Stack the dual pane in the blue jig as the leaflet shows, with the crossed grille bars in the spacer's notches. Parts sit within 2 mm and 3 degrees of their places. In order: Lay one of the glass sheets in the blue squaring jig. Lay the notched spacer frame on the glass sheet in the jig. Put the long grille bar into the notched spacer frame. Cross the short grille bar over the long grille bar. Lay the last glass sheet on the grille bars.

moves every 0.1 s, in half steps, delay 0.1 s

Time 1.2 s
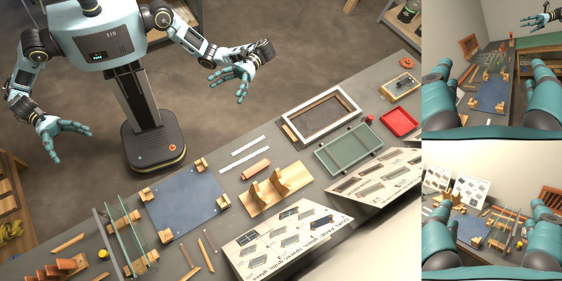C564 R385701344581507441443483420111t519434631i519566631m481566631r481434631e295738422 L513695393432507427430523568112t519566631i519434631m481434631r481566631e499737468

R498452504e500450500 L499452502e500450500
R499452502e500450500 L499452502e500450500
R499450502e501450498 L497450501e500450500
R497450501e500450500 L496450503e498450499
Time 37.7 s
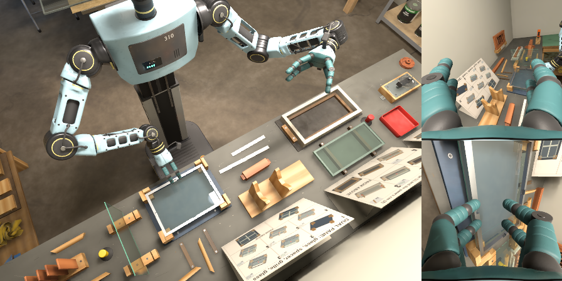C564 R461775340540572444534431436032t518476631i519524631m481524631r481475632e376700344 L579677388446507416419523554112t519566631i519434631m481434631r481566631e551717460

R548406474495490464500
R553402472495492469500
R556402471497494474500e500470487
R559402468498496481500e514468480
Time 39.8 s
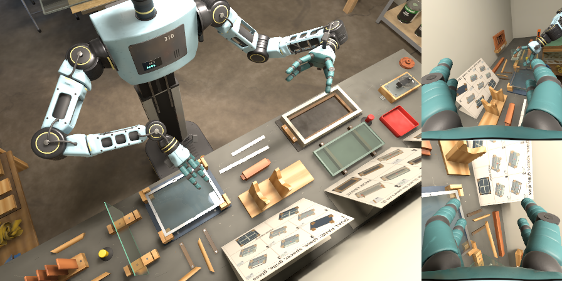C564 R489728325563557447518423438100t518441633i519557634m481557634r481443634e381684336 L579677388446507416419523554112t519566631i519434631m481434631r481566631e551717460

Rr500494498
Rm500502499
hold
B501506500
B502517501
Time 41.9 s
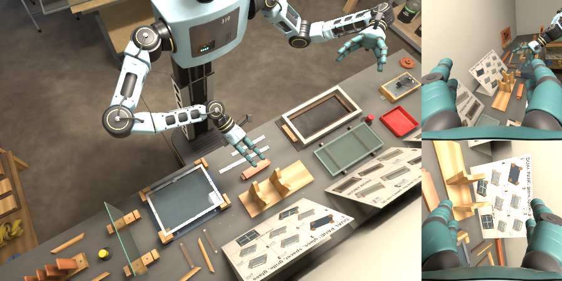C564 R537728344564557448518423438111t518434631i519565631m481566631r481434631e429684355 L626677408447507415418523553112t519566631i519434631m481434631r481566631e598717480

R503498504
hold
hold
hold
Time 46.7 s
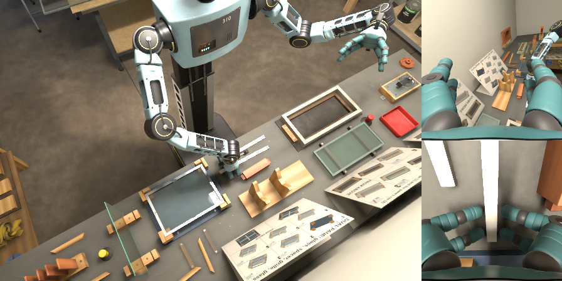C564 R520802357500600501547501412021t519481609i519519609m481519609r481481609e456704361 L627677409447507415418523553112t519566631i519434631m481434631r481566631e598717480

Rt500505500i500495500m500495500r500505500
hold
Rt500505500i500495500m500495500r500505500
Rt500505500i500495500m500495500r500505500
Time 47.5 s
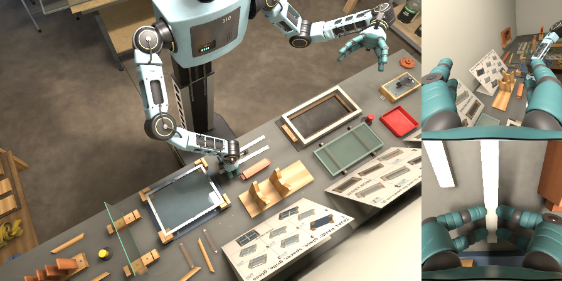C564 R520802357500600501547501412009t519487609i519513609m481513609r481487609e456704361 L627677409447507415418523553112t519566631i519434631m481434631r481566631e598717480

Ri500497497m500496497r500503497
Ri500497499m500497499r500502499
Ri500497499m500497499r500503499
Rt500502500m500496499
R496500500t500503499i500496498m500496498r500504498
R497486501m500495497r500505497
R497468501t500503498i500495497r500506497e495480487
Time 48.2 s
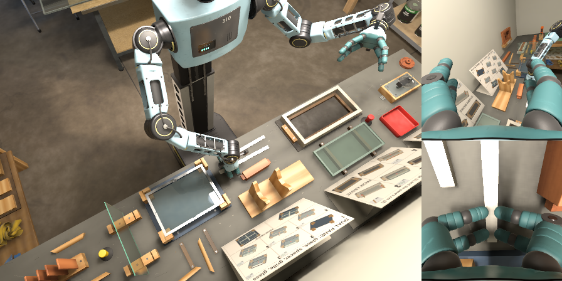C564 R520802357500600501547501412006t519489608i519511608m481511608r481489608e456704361 L627677409447507415418523553112t519566631i519434631m481434631r481566631e598717480

R497440501t500504497i500494496m500494496r500506496
R497418501498500499500i500493495r500507495
R497398501491500496500m500493496
R496388503481500493500t500505497i500492495m500492495r500508495
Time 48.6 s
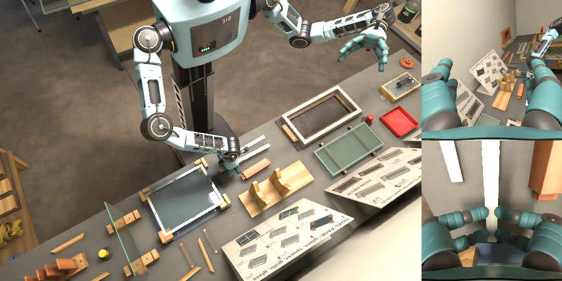C564 R520793357500600500547500412006t519489608i519511608m481511608r481489608e453699358 L627677409447507415418523553112t519566631i519434631m481434631r481566631e598717480

R491384500472500489500t500505496i500491494r500509494e458444476
R486384496465498486500i500491493m500491494r500509493e452444480
R475384488462498482500t500506496e445446485
R464386479462498482500e431450492
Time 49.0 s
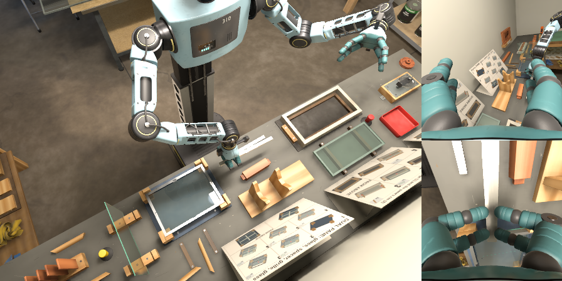C564 R519772356507599484547483413006t519489608i519511608m481511608r481489608e445690354 L627677409447507415418523553112t519566631i519434631m481434631r481566631e598717480

R445396466464500483500e416452500
R432410453465500486500e405458511
R417430441468500487500e392464524
R407448435472500489500e385470539
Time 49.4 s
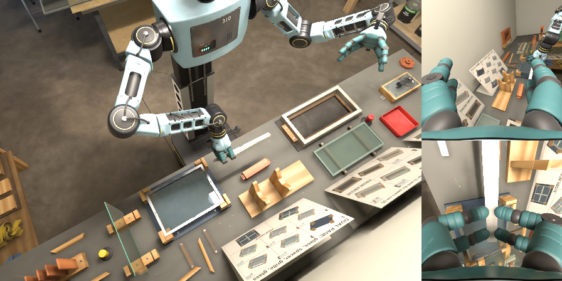C564 R511753350517591462544459420006t519489608i519511608m481511608r481489608e430681354 L627677409447507415418523553112t519566631i519434631m481434631r481566631e598717480

R399468428477500492500e381472552
R396480425484500492500
R395492422489500495500
R396498425
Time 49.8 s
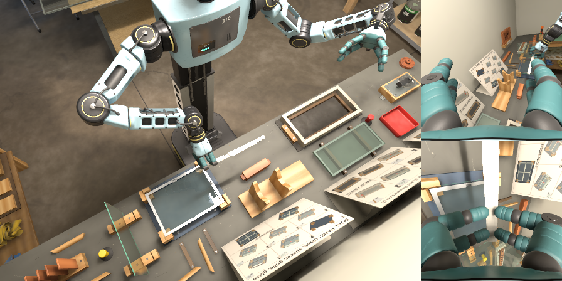C564 R494746338523583450542445427006t519489608i519511608m481511608r481489608e408676363 L627677409447507415418523553112t519566631i519434631m481434631r481566631e598717480

R396504425499500502500
R397510423505500504500
R400522425511500505500
R406536427514500507500
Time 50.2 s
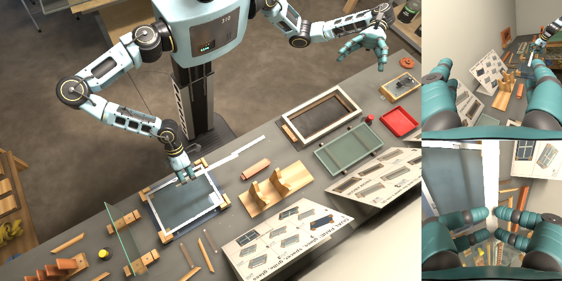C564 R475746324523583449542445428006t519489608i519511608m481511608r481489608e395672375 L627677409447507415418523553112t519566631i519434631m481434631r481566631e598717480

R413558435521500507500
R425576443524500511500
R442596455527500513500
R458606467529498514500
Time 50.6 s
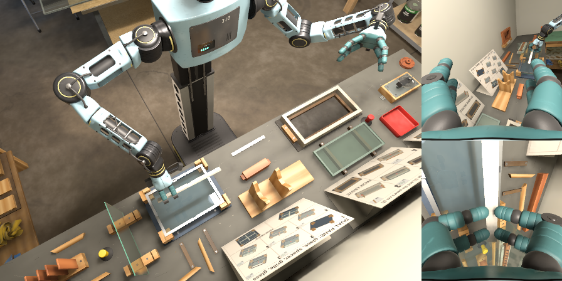C564 R457759311518591462545458421005t519489608i519511608m481511608r481489608e396673374 L627677409447507415418523553112t519566631i519434631m481434631r481566631e598717480

R474608481529498514500e568530439
R487602490527500513500
R494582495520500509500
R497564501511500505500
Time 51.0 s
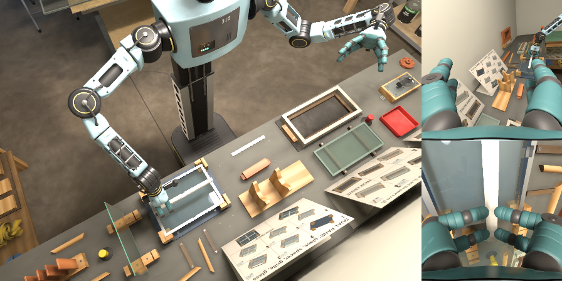C564 R453778307511597479548476416005t519489608i519511608m481511608r481489608e408679364 L627677408447507415418523553112t519566631i519434631m481434631r481566631e598717480

R498538504t500505497m500490493
hold
hold
hold
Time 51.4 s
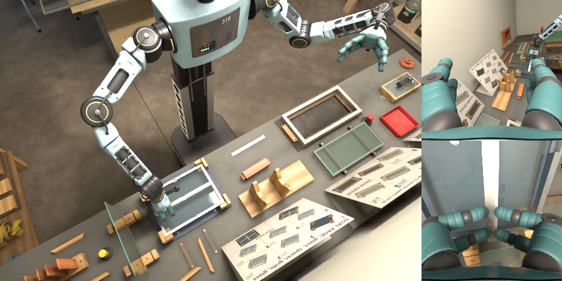C564 R452785307510598482549480415006t519489608i519511608m481511608r481489608e410681363 L627677409447507415418523553112t519566631i519434631m481434631r481566631e598717480

hold
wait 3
R501498503
hold
hold
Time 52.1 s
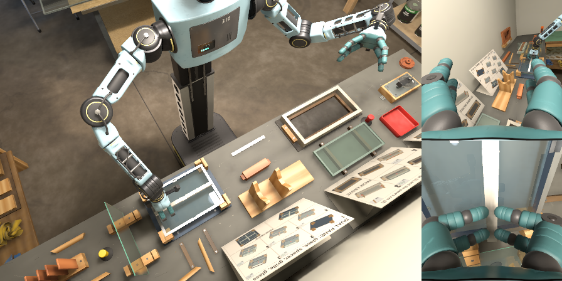C564 R453785307510598482549480415006t519489608i519511608m481511608r481489608e410681363 L627677409447507415418523553112t519566631i519434631m481434631r481566631e598717480

hold
R496504500511500505500
R493510501518500508500
R495514502516500508500
R496516503
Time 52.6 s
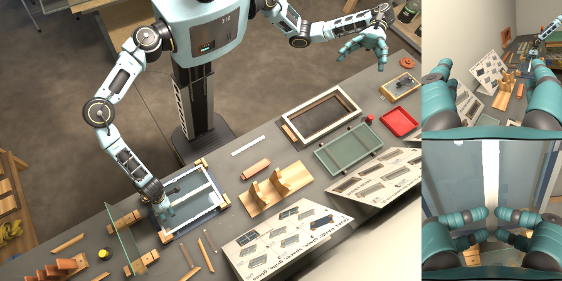C564 R452786307507599487549485414006t519489608i519511608m481511608r481489608e413682361 L627677409447507415418523553112t519566631i519434631m481434631r481566631e598717480

R498510504504500502500
R497506505505500504500
R496508505514500509500
R496512503522500515500
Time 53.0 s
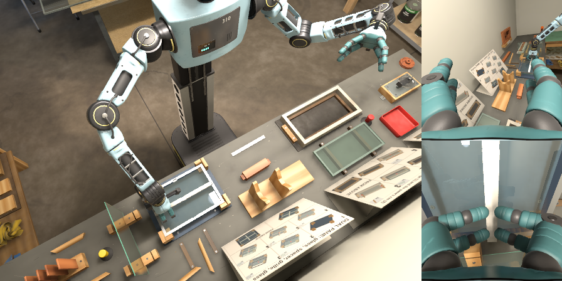C564 R452788308505600492549491414006t519489608i519511608m481511608r481489608e415684360 L627677409447507415418523553112t519566631i519434631m481434631r481566631e598717480

R499516502525500516500i500490492m500490491r500509494
R499520502523500513500
R499520502515500509500
R498520504t500506496i500492495m500492495
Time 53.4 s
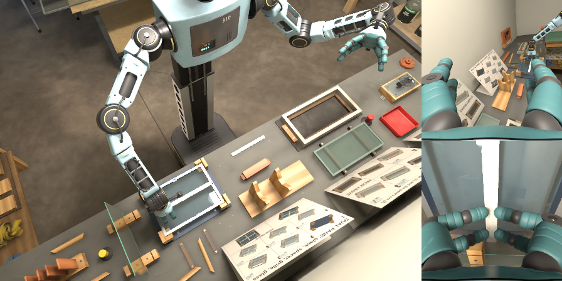C564 R451788308497600506549506413006t519488608i519511607m481511607r481488608e423687357 L627677409447507415418523553112t519566631i519434631m481434631r481566631e598717480

hold
hold
hold
R498510504
R498502504498500499500
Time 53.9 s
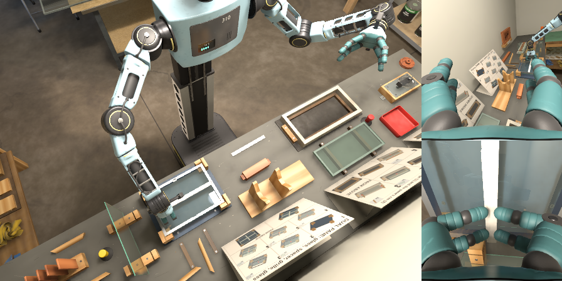C564 R451788308495599509549510413006t519488608i519511606m481511606r481488607e426688357 L627677409447507415418523553112t519566631i519434631m481434631r481566631e598717480

R498494504492500494500
R498486504483500490500e459472507
R499484506475500486500
R501486507473500483500
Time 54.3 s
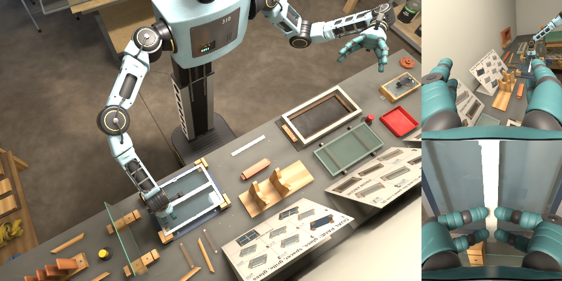C564 R452788308498600504549505413006t519489608i519511607m481511607r481489608e421685358 L627677408447507415418523553112t519566631i519434631m481434631r481566631e598717480

R501492507480500486500
Ri500490493m500490493
R501498503497500496500
hold
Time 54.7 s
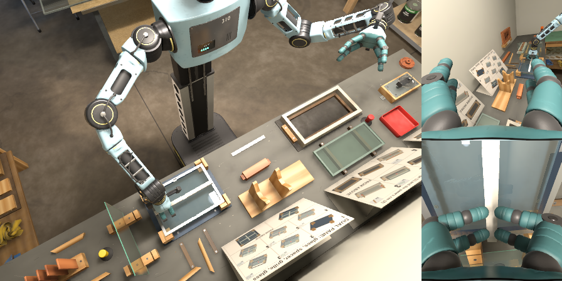C564 R452786308505599491549490414006t519489608i519511607m481511608r481489608e414682360 L626677409447507415418523553112t519566631i519434631m481434631r481566631e598717480

hold
R499506502498500499500
R497512501496500498500
R496512503498500499500
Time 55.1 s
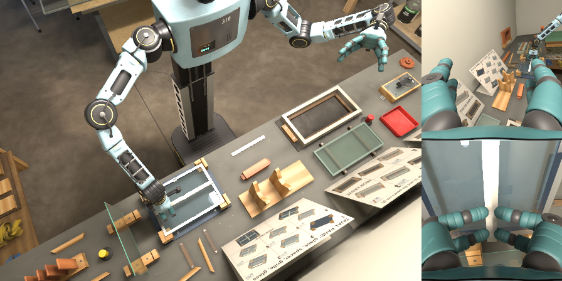C564 R452786308506599491549489414006t519489608i519511607m481511608r481489608e414682361 L627677408447507415418523553112t519566631i519434631m481434631r481566631e598717480

R496508505504500502500
R498506504514500509500
R499506502523500513500
R500510500526500514500
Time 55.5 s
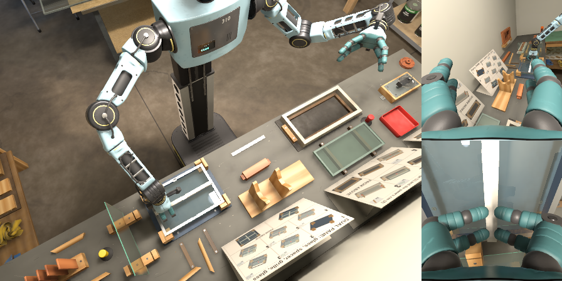C564 R452788308504600493549492413006t519489608i519511607m481511608r481489608e416683360 L627677409447507415418523553112t519566631i519434631m481434631r481566631e598717480

R501512498523500513500
hold
hold
hold
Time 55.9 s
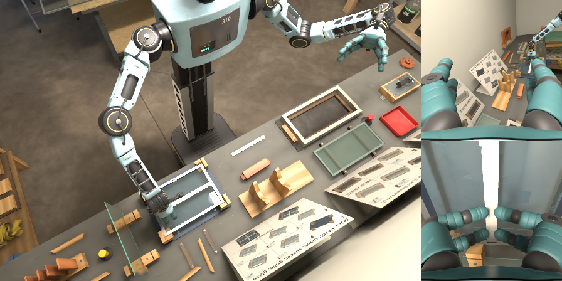C564 R452790308497600507549508413006t519489608i519511607m481511607r481489608e425687357 L627677408447507415418523553112t519566631i519434631m481434631r481566631e598717480

hold
hold
Rt500504497i500493494m500493494r500507495
Rt500501499i500497498m500497498r500502498
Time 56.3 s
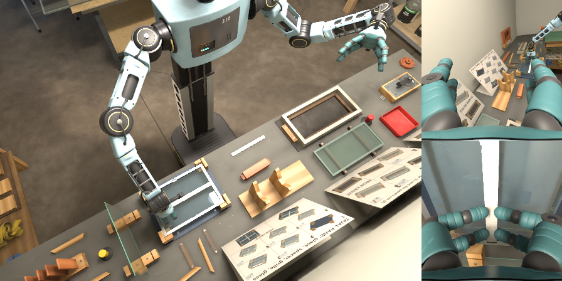C564 R452790308496600507549508413006t519489608i519511607m481511607r481489608e425687357 L627677409447507415418523553112t519566631i519434631m481434631r481566631e598717480

Rt500499500i500501500m500501500r500499500
Rt500497500i500504500m500504500r500497500
Rt500496500r500496500
Ri500504501m500504501
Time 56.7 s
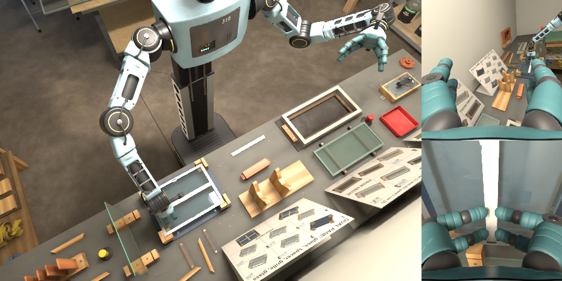C564 R452790308496600507549508413009t519487608i519513607m481513607r481487608e425687357 L627677409447507415418523553112t519566631i519434631m481434631r481566631e598717480

hold
Rt500499501r500498501
Ri500502501m500501501
Rm500501501
Ri500501501
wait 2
R498462504494500495500t500497500i500503500m500503500r500497500
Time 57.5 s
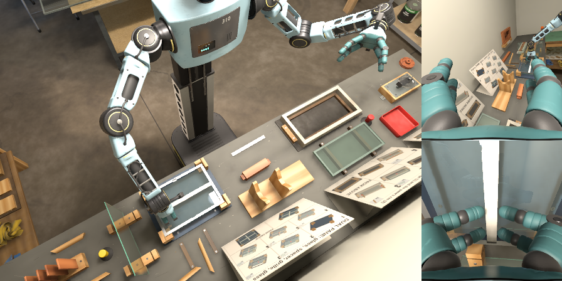C564 R452790308496600507549508413016t519484609i519517609m481516609r481484609e425687357 L627677409447507415418523553112t519566631i519434631m481434631r481566631e598717480

R500422504485500491500
R501386507475500482500i500502500r500498500
R507372514471500478500
R519370526469500477500
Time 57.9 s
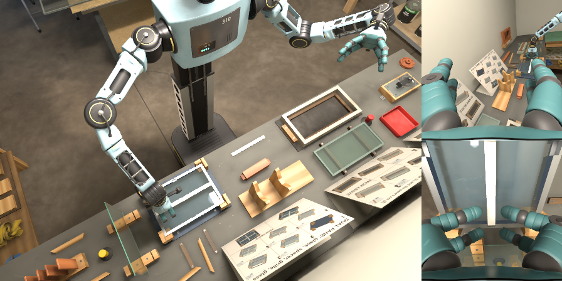C564 R452776308503600496550495413022t519481609i519519609m481519609r481481609e414680360 L627677408447507415418523553112t519566631i519434631m481434631r481566631e598717480

R533376538469500477500
R551390551471500478500
R568408563473500478500
R583430574474500481500
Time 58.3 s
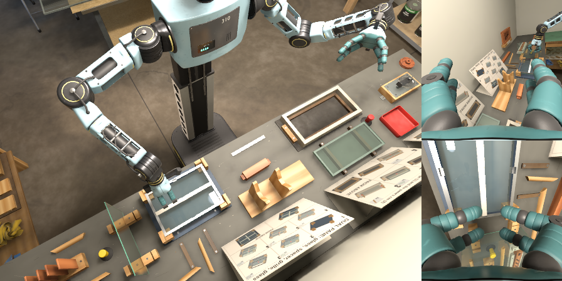C564 R459755315516596476548471417022t519481609i519519609m481519609r481481609e397672372 L626677409447507415418523553112t519566631i519434631m481434631r481566631e598717480

R594452583475500482500
R600472589479498484500
R601486591483498485500
R604494590487498490500e548508449
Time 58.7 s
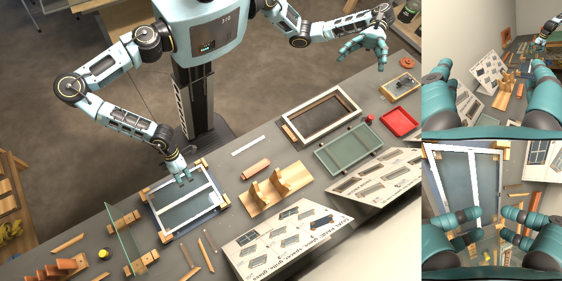C564 R477746329526589462544454423022t519481609i519519609m481519609r481481609e394672376 L627677409447507415418523553112t519566631i519434631m481434631r481566631e598717480

R603498588491500491500e567508436
R607498583494500495500
R608498581
R603498588
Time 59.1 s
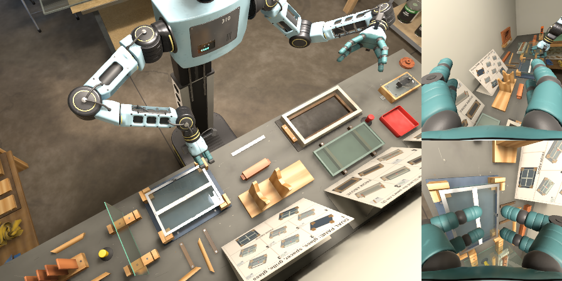C564 R496746344529585457542448426022t519481609i519519609m481519609r481481609e405674365 L627677408447507415418523553112t519566631i519434631m481434631r481566631e598717480

R595498595504498502500
R594498597506498505500e637524456
R597500594512498508500e649520468
R599508590515500509500e651524484
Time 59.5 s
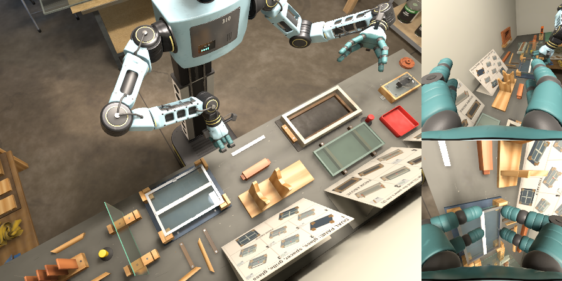C564 R515746360528587459544451425022t519481609i519519609m481519609r481481609e428678354 L627677409447507415418523553112t519566631i519434631m481434631r481566631e598717480

R600518589518500513500e646526500
R595534584522500515500e636536517
R590552577524498515500e622540528
R575578566525498516500e599550538
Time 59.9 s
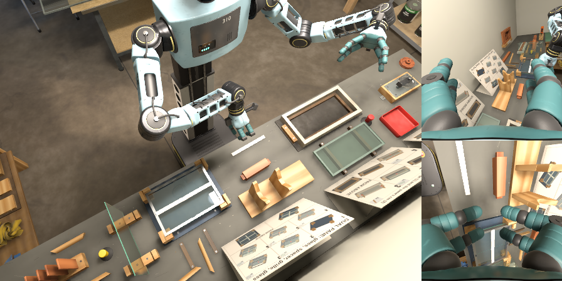C564 R535752377518594471547466419022t519481609i519519609m481519609r481481609e461685354 L627677409447507415418523553112t519566631i519434631m481434631r481566631e598717480

R560598552527498517500e580552542
R540614536531500519500
R527624522531500519500
R513630510527500517500
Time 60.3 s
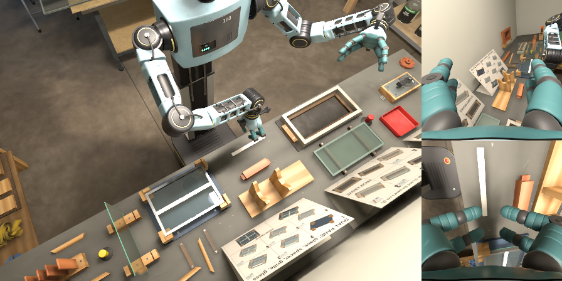C564 R544769385507599487550485415022t519481609i519519609m481519609r481481609e472693359 L627677409447507415418523553112t519566631i519434631m481434631r481566631e598717480

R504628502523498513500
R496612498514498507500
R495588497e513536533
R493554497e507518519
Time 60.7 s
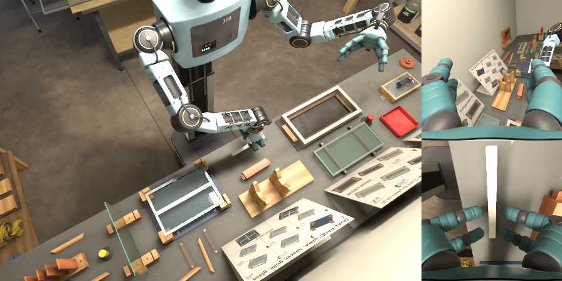C564 R546792386498600500551501414022t519481609i519519609m481519609r481481609e479705370 L627677409447507415418523553112t519566631i519434631m481434631r481566631e598717480

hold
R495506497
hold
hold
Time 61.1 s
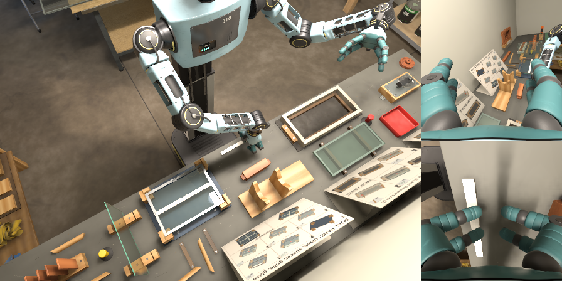C564 R546795386499600500551500414022t519481609i519519609m481519609r481481609e479706371 L627677409447507415418523553112t519566631i519434631m481434631r481566631e598717480

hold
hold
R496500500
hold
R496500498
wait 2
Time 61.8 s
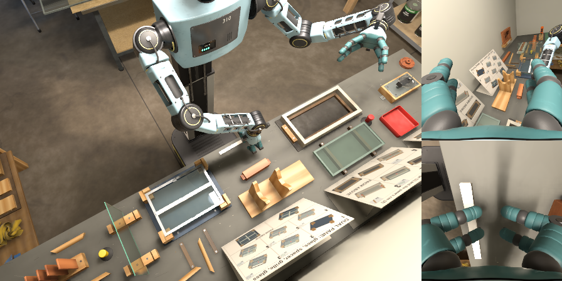C564 R545796385499600500551500414022t519481609i519519609m481519609r481481609e479706371 L627677409447507415418523553112t519566631i519434631m481434631r481566631e598717480

hold
R480498504
R464498505
R444498507
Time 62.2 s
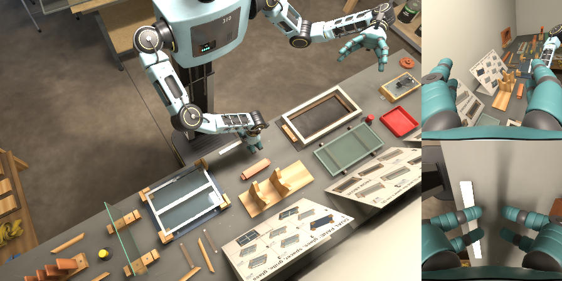C564 R544795386499600500551500414022t519481609i519519609m481519609r481481609e478706370 L627677409447507415418523553112t519566631i519434631m481434631r481566631e598717480

R432498508501500498500
R435498507
R446500508
R467500504
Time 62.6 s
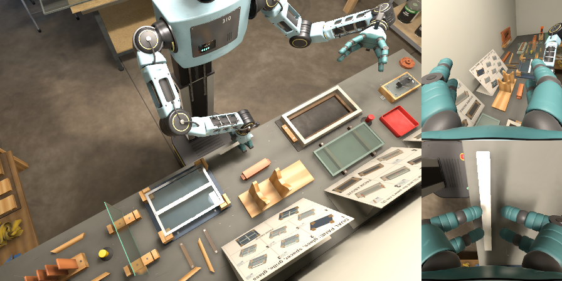C564 R533795387501600500552499414022t519481609i519519609m481519609r481481609e469706365 L627677409447507415418523553112t519566631i519434631m481434631r481566631e598717480

hold
hold
hold
hold
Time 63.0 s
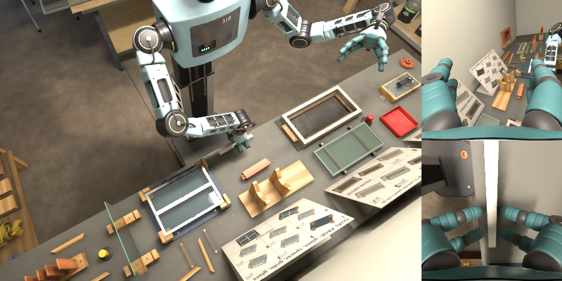C564 R531795387500600500551500414022t519481609i519519609m481519609r481481609e466706364 L627677409447507415418523553112t519566631i519434631m481434631r481566631e598717480

R497516501
R497532501
R497538501
R499532502
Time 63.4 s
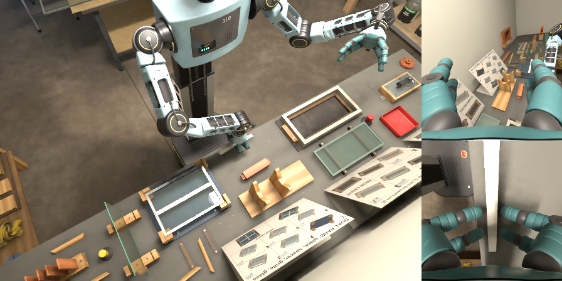C564 R531799387500600500551500414022t519481609i519519609m481519609r481481609e466707365 L627677409447507415418523553112t519566631i519434631m481434631r481566631e598717480

R499520502
R497508501e508498502
hold
Rt500505500i500495500m500495500r500505500
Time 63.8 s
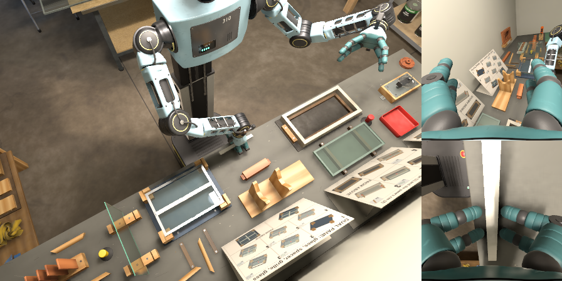C564 R531802387500600500551500414022t519481609i519519609m481519609r481481609e468709367 L627677409447507415418523553112t519566631i519434631m481434631r481566631e598717480

hold
Rt500505500i500495500m500495500r500505500
Rt500505500i500495500m500495500r500505500
Rt500501499i500498499m500498499r500502499
Rt500503497i500494496m500494496r500506496
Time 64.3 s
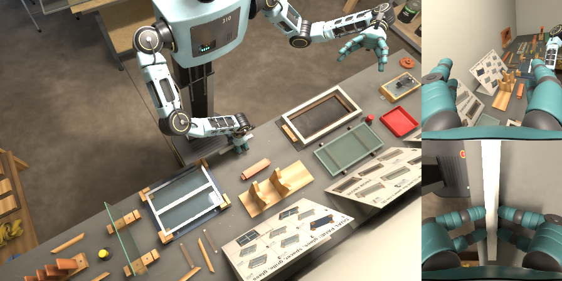C564 R531802387500600500551500414012t519486610i519514610m481514609r481486610e468708367 L627677409447507415418523553112t519566631i519434631m481434631r481566631e598717480

Rt500506494i500490492m500490492r500510492
Rt500507495i500489492m500489492r500511492
Rm500491493r500510493
Rt500502500i500496498m500496498r500505497
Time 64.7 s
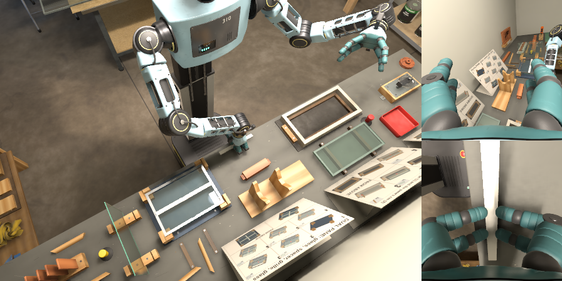C564 R531802387500600500551500414006t519488607i519511607m481511607r481489607e468708367 L627677409447507415418523553112t519566631i519434631m481434631r481566631e598717480

Rt500502499m500495497r500505497
Rt500503499i500495497r500506497
hold
Ri500493496m500493496r500507495
R497500501
R497486501
R497466501
R497436501t500504497m500493495
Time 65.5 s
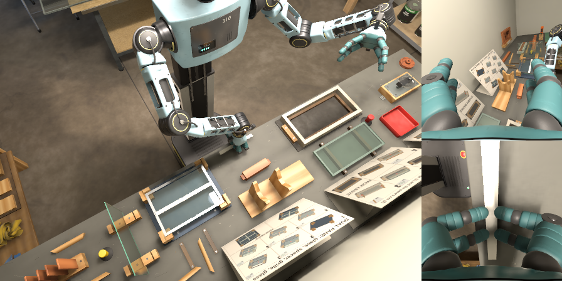C564 R531801388500600500551500414006t519488607i519511607m481511607r481489607e468708366 L627677409447507415418523553112t519566631i519434631m481434631r481566631e598717480

R497410501498504499500
R496392500495512497500
R496380500490522493500i500493495e485452466
R491376496486532491500t500504498e480448467
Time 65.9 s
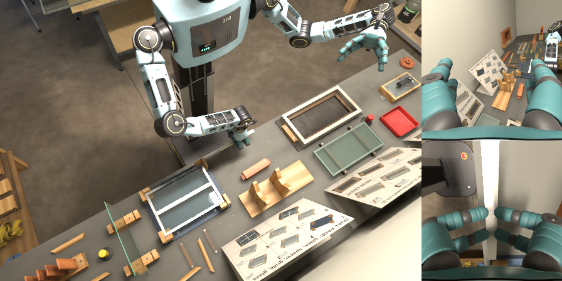C564 R531787387501600499549498413006t519488607i519511608m481511607r481489607e464702362 L627677409447507415418523553112t519566631i519434631m481434631r481566631e598717480

R485376489484538488500
R474380475484542488500
R462386463486542487500
R449400443489542486500
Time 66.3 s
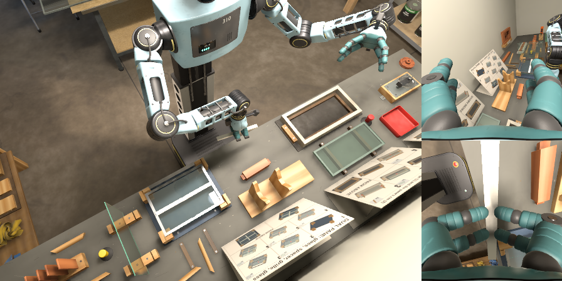C564 R529765385507599488529487405006t519489607i519511608m481511607r481489607e459694356 L627677409447507415418523553112t519566631i519434631m481434631r481566631e598717480

R436416428489542486500
R423438415490544489500e397458489
R416456406492544489500e385462500
R411476401495544491500e382466511
